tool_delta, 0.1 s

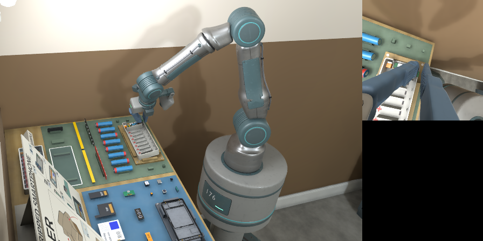R -37 910 1360, -6 88 48, 92 -13 36, 11. Base. Camera 958, 7 55 83, 99 -13 0

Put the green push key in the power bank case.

R499493489513500504503 B500500500
